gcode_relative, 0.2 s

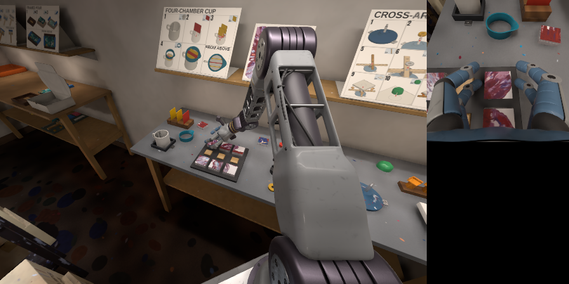R 943 -77 50, 50 52 -69, 73 -68 2, 63, tips 18 -40 147, 18 40 146, -18 40 146, -18 -40 146. Base. Head -20 40. Camera 276 161 625, 72 -26 -64, -35 -94 0

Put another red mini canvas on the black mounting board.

G91 G1 X5.7 Y-11.9 Z16.7 A0.5 B-0.2 C-2.3 S63.2
